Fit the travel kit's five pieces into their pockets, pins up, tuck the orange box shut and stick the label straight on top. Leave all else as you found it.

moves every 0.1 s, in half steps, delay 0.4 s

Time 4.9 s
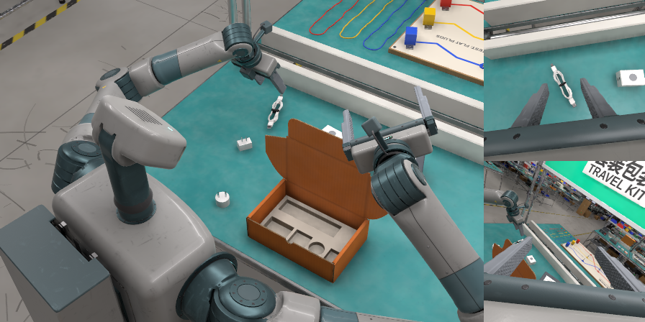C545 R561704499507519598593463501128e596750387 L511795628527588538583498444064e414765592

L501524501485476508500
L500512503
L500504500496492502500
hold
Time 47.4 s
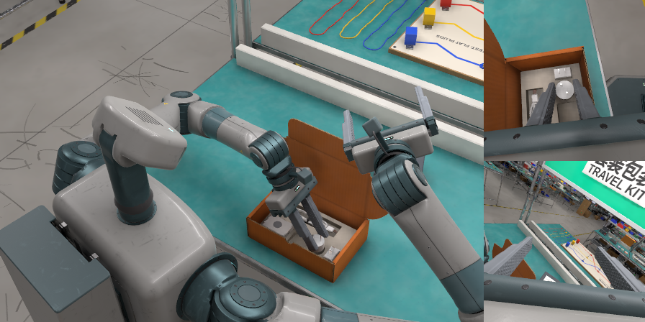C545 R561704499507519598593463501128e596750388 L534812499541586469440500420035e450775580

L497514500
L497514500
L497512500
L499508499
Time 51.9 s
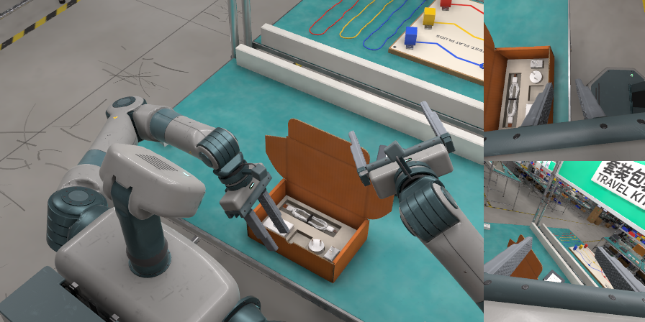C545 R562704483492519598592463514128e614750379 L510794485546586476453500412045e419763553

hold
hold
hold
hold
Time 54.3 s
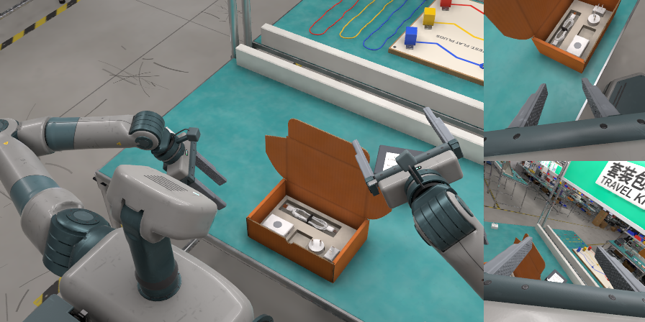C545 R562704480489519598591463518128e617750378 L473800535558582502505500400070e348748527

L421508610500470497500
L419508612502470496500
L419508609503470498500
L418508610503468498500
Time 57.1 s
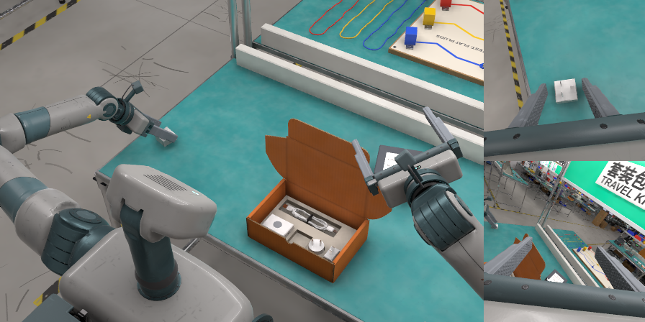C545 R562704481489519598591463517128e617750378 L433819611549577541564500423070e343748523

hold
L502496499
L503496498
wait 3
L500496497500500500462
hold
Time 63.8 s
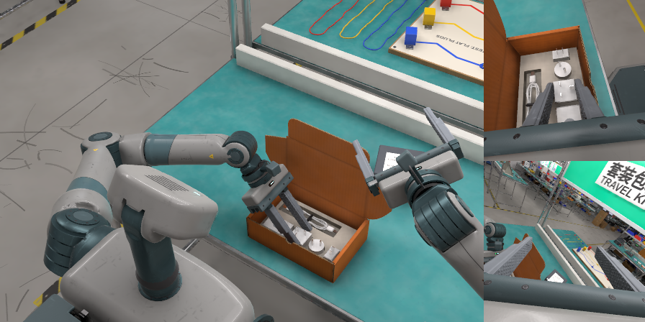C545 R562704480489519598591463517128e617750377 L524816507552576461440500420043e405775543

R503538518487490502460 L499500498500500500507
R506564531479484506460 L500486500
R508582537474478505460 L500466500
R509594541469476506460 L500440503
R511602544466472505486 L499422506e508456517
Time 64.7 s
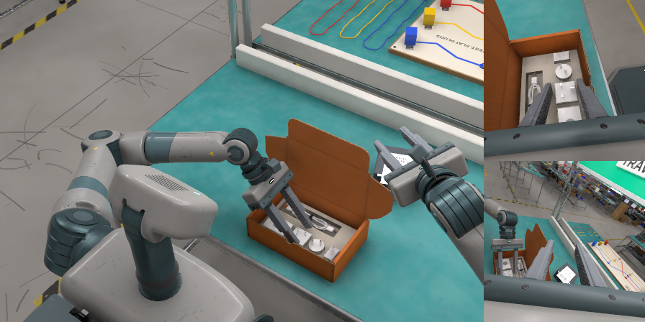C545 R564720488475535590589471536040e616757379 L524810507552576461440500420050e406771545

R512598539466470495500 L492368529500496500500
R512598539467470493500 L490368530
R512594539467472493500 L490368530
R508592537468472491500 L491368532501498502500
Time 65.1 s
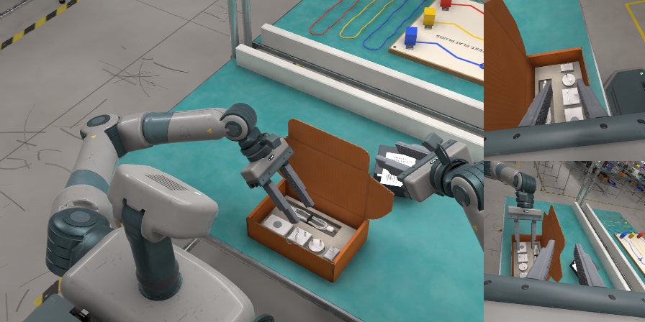C545 R566738496459552575581483556041e614760387 L524791511553576461440500420050e408760548

R501586534474476492500 L494372532
R493580533481482492500 L501378534500496500500
R481574532488488494500 L516398538500498500500
R469568531 L537418545e552446503
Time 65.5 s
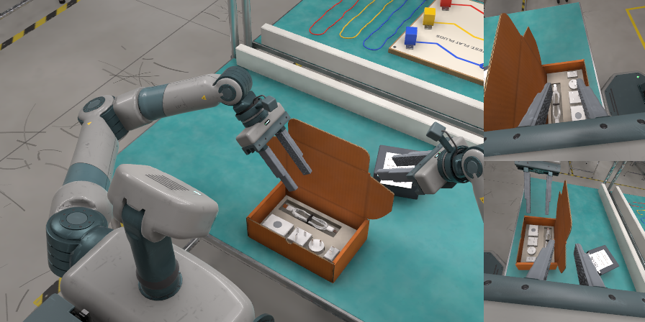C545 R569755503449566555569493572041e611761400 L523768516553576462442500419050e410748550

R461564532496498498500 L563448553
R459560531 L583472560500502500500
R457556530 L598496559
R459552526 L602508555502502499500
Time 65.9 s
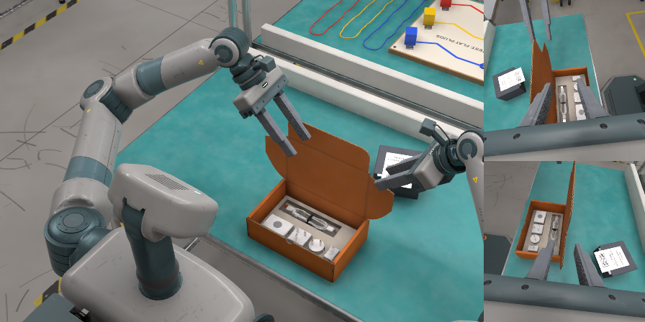C545 R567769509446574541560500580041e608763409 L524749523553576463443500418050e416737551

R464544522 L597522539502502499500
R473534518 L586532520502502499500
R483520510 L567540499503502500500
L549540485
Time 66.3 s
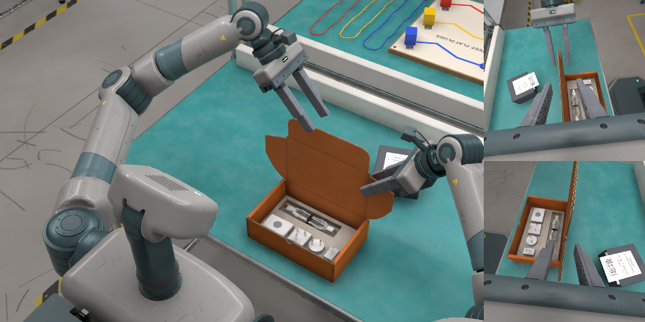C545 R560780514446575540560501580041e604769413 L538744533552576462442499419050e431733550

L528528484
hold
hold
hold
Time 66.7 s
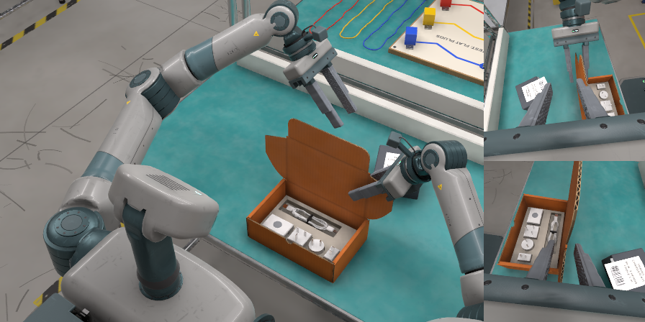C545 R556786518446575540560501580041e603772414 L553749536551576461440499420050e443734547

hold
hold
R498498497
R498496497
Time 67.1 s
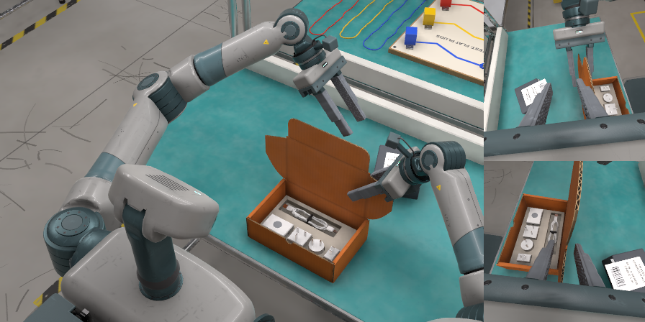C545 R556786517446574540560500580041e603772414 L555752535551577462440500420050e444735547

hold
hold
hold
hold
R499498498500500500460 L489498486500500500460
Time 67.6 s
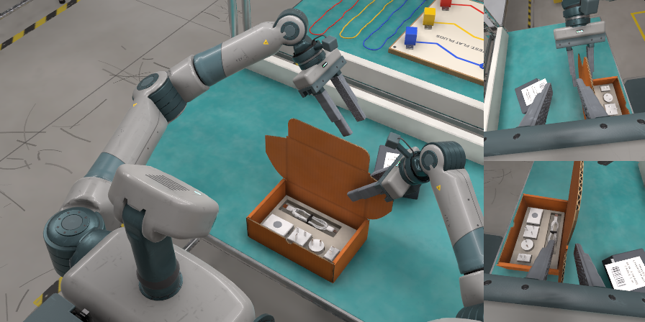C545 R556786517446574540560500580041e603772414 L555752535552577462440500420050e444735547

L478498471500500500460
L465500454500500500460
L458500444500500500489
L455502444
L458502444
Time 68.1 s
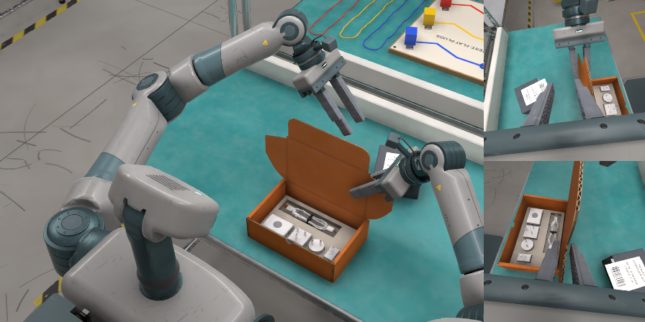C545 R556786517446574540560500580003e603772414 L554752533551577462440500420011e443736548

L461508449
L464516449
L468524454
L470532457
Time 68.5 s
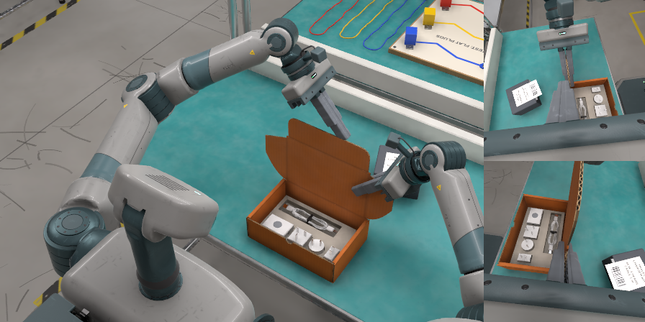C545 R556786517447574540560500580003e603772414 L547753524552577462441501419000e435738549

L473540465
R502498499497502502500 L477548470
L483554478
L489558486
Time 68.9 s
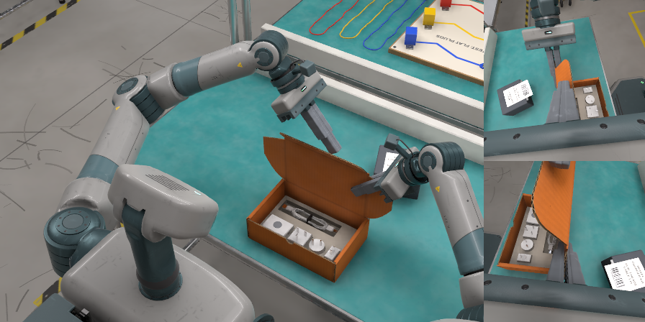C545 R556786517447574541559498581003e603772414 L542756517552577463441501419000e430741550

L496558495
L502556503
L504546505
L504532505
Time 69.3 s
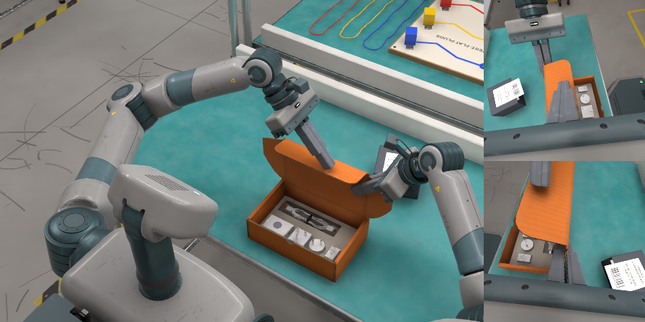C545 R556786517447574541559498581003e603772414 L539764514552576462441501420000e427746550

L500504497
L498474494
L498442494
L502420499
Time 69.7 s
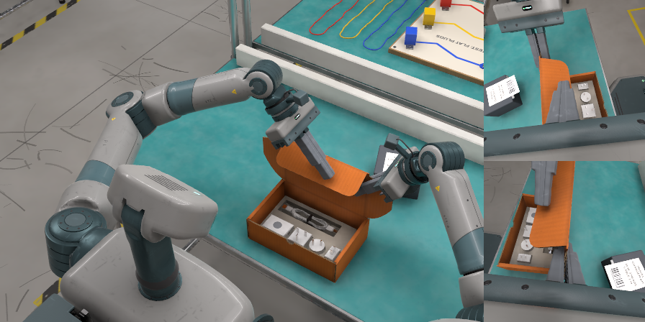C545 R556786517447574540559499581003e603772414 L540772515552576462440501420000e426751550

R498498497 L505418506
L508432511
L506458508
L504478505
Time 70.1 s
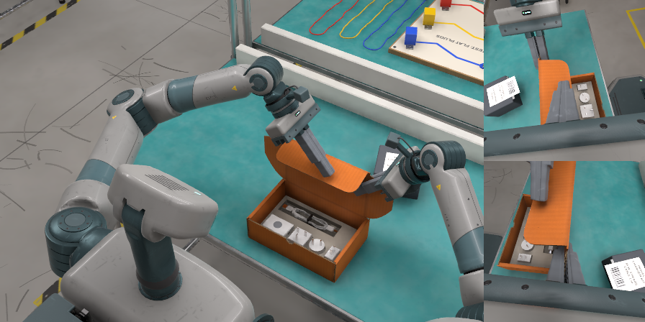C545 R556786517446574540560500580003e603772414 L540765514551577462440500420000e427746550

hold
hold
hold
hold
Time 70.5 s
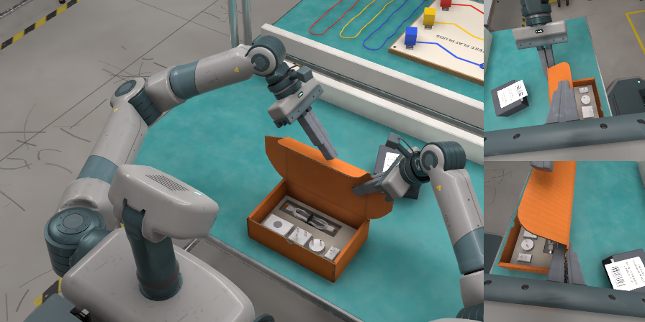C545 R556786517447574540560500580003e603772414 L541756516551577462440500420000e430741550

hold
R511478492500506500540 L490500513499492498540
R525456483500510500540 L479502529499482498540
R544428472501518502540 L465504549500470497540
R553416464501522502515 L456504561500462497517e424500505
R561420464501528502500 L450506570499458496500e410502503
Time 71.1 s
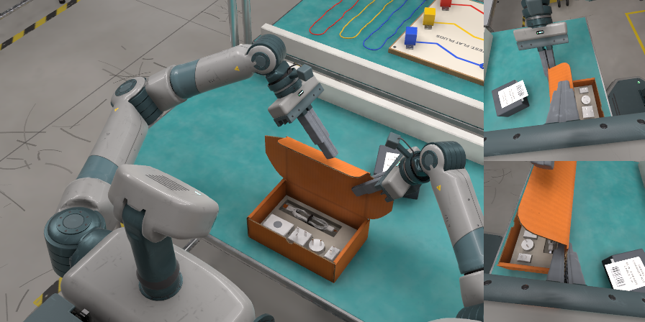C545 R556786517447575540560500580004e603772414 L541756516552577462441500419002e430741550

R561430468503532500500 L448508574499456496500
R556456478501536502500 L445510577499454496500
R552472486503540500500 L445510577500454497500
R550486490503544500500 L445508577500454497500
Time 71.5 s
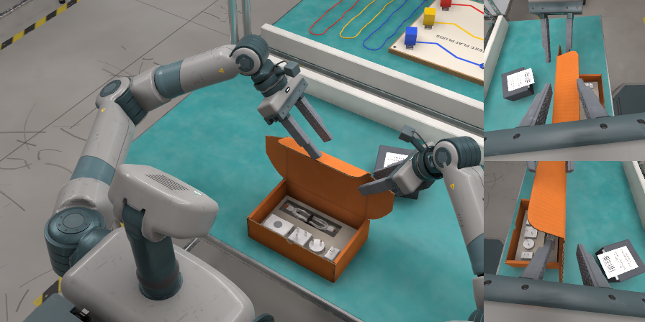C545 R565773512452574547570500572050e608765407 L534757526560575473458501409050e417741551

R548492491503544500500 L445508577500454497500
R547494489501544502500 L444506578500454497500
R547496489501544502500 L442508576500454497500
R544502492503546500500 L444508578500454497500
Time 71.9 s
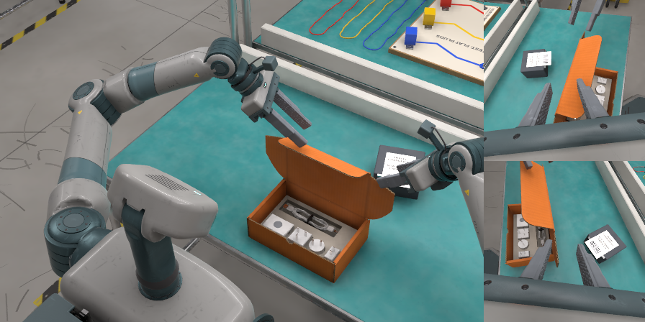C545 R574767509464573558584499554050e611762399 L525759540566574490484501401050e402742550

R541510491503546500500 L442508576499454496500
R531528494502546499500 L442506576501456494500
R522544496500546500500 L443510574502456496500
R512560499503544500500 L448524564500462497500
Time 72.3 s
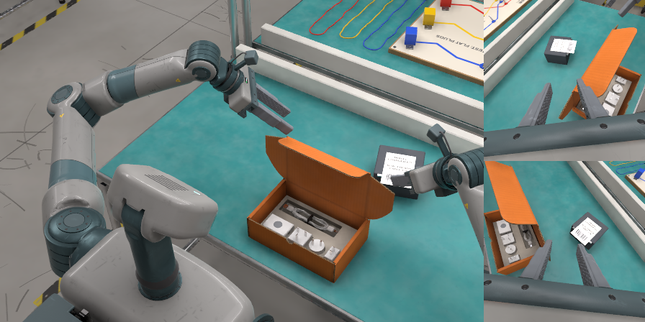C545 R583766508480572566596500529050e613762393 L516760553568573509512501401050e391742548

R506568498503542500500 L459544551500468497500
R502564499503538500500 L476572531499478498500e474524489
R500552497503530500500 L487594512500486500500
R499532498502520499500 L496596501
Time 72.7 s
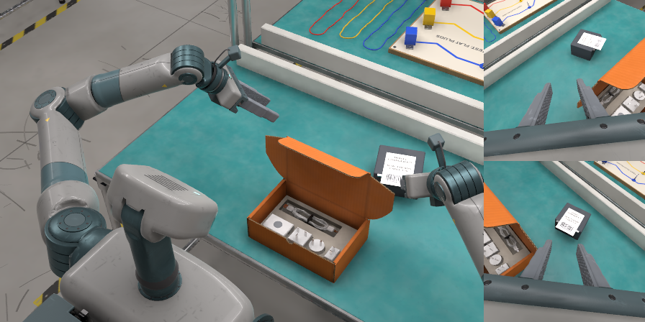C545 R587773507499572570600500502050e612766390 L506763566565571526537500407050e382743546

L499584496
R499502498500502500500 L501552494
hold
hold
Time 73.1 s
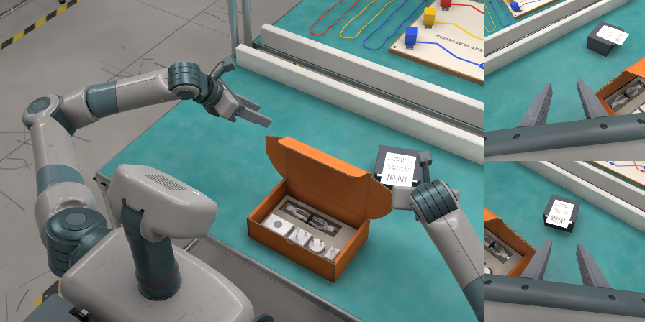C545 R588783507512571570599500483050e610773390 L503777570563571532546499411050e378748544

hold
hold
R491498494 L502498489
R479498489 L502498476
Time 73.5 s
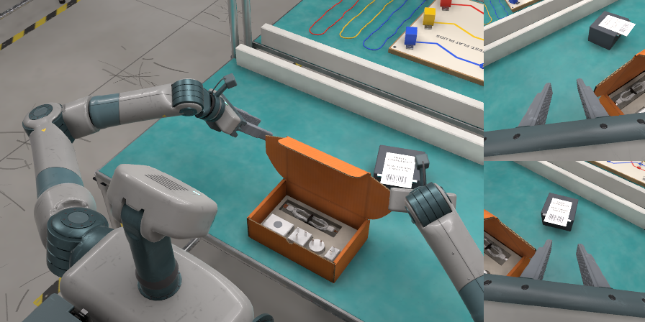C545 R588783507513571570598500482050e610773390 L503784570563571533547500412050e377752543

R464498479500502500500 L497498460
R457498473 L491498449500502500500
R449498469 L486498442
R443500468 L488498438
R436500476 L496498432
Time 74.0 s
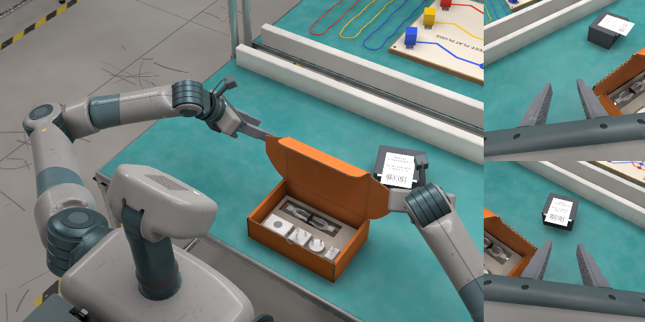C545 R586783506512571570598500482050e609773390 L503784568563571533547500411050e378752543

R435500484501498502500 L506500432
R442502494498492501500 L515502441499506498500
R451504502498486501500 L520502450500514500500
R463504508498474501500 L522500466500526500500
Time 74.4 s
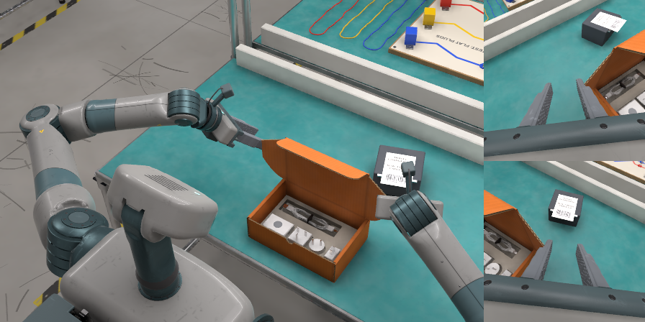C545 R578783501514571569598499481050e609775391 L501784559562571533546500411049e375752542

R476502511500464500500 L520500477500536500500e494490499
R484500512500456500500 L520498487500542500500
R488500514500452500500 L520498493500546500500
R489498516500452500500 L521496494500548500500
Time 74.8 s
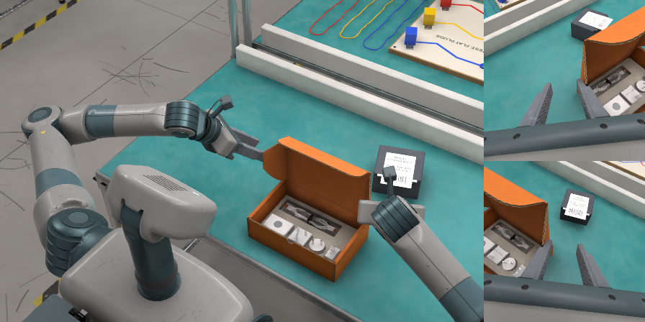C545 R569784500510571570599500486050e608776394 L503784550564571530542500409050e377753543

R492498516501452502500 L522496496499550498500
R489498516501452502500 L521496494500550497500
R489498516501452502500 L521496494500548497500
R489498516502450499500 L521496494500548497500
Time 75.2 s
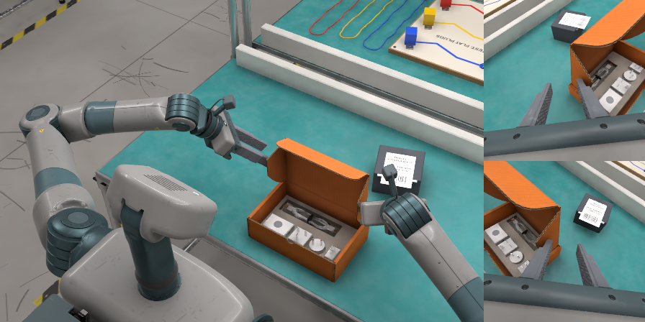C545 R566784503492571570599500512050e609774390 L506784548569571513518500402050e376751543

R489498516502450499500 L518496494500548500500
R490498513500452500500 L518498494500548500500
R490498513500452500500 L517498492500548500500
R490498513500452500500 L517498492500548500500
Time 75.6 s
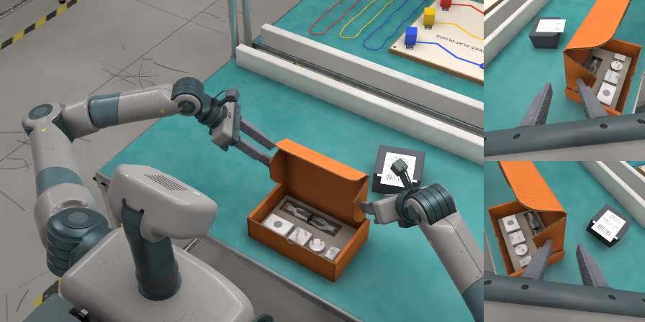C545 R564784506472571565592500539050e610772391 L509784547570571492489500401050e379752544

R490498510500452500500 L516498491500548500500
R490498510500452500500 L514498492500548500500
R492498509502452499500 L512498493500548500500
R489498508502452499500 L511498492500548500500
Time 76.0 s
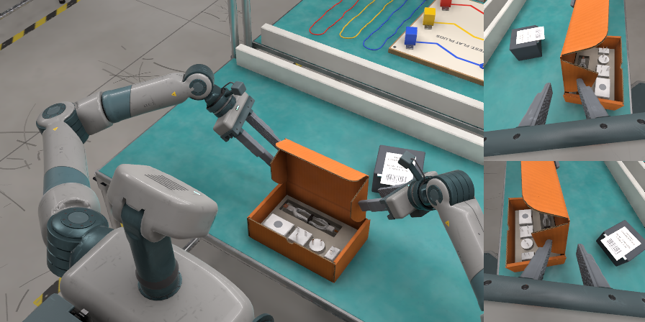C545 R563784508454571554576500565050e609771397 L512784547565571472461500408050e389754546

R490498507500452500500 L510500490500548500500
R488498504500454500500 L509500488502548499500
R487500500500456500500 L508500487503546500500
R481502492503464498500 L500500480504538499500
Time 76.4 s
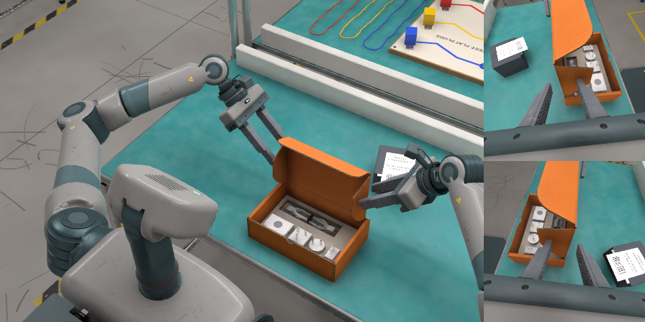C545 R561784510441571538554500584051e606769408 L515784546555570454436500423050e401755549

R477504483505472494500 L491504472506528498500
R473512471510484490500 L479512463511516494500e484502499
R469520463513494488500 L475520457516506491500
R470530460518500487500 L471530459519500488500
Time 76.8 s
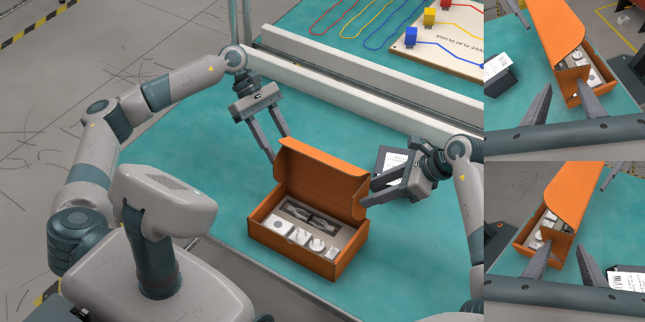C545 R560784511432570521529500596051e603766418 L516784545540570441417501444051e414754550

R473536461519500485500 L473536461520500487500
R478544464519500485500 L476540468521500484500
R486546465519500485500 L479542473519502485500
R503538468514504489500 L484538479516504488500
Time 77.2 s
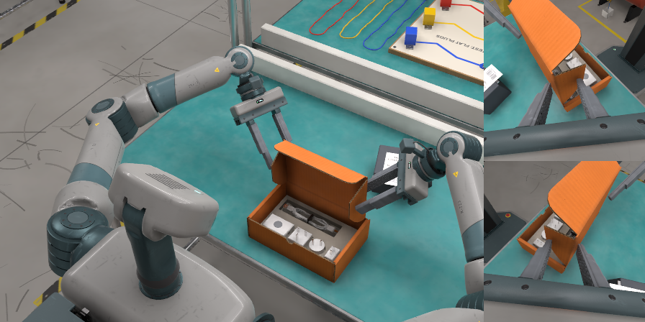C545 R555786507434573519520493598051e604769414 L513787539537573442412508453051e408755549

R516526465507508492500 L489528486511508492500
R524500462500514497500 L493518490506510495500
R520474457494520502500 L492512493502510499500
R503440455490530507500 L495508494500510500500
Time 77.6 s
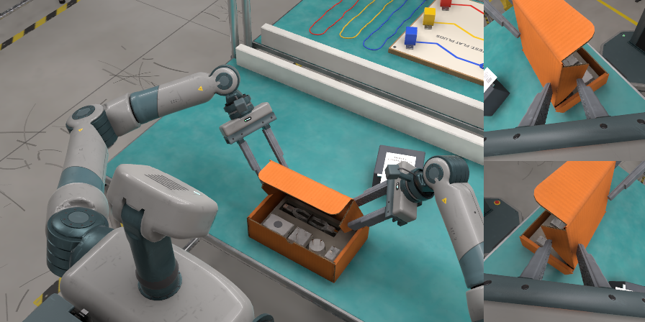C545 R552793501441575528519479596051e606775403 L509794534544576451413521455051e398759547

R483416455487536510500 L495506494500508503500
R471410459487534510500 L496506495500508503500
R471420465490528507500 L496506495
R480448477494518505500
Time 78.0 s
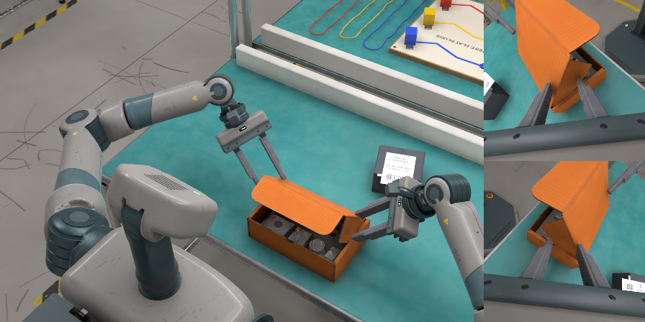C545 R555793495445576534527478594050e609774394 L508796533544576452412526461051e396760547

hold
hold
hold
hold
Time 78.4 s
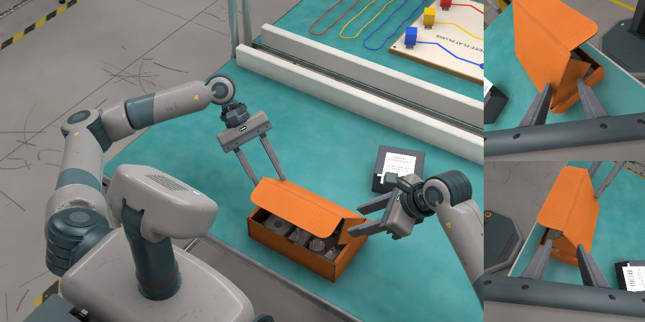C545 R551779488448576539546486588050e612767391 L507796533542576451411526464051e397760547

R475498504498504501460
R447498510495512504460
R412496519494520505461
R389496526492526506500
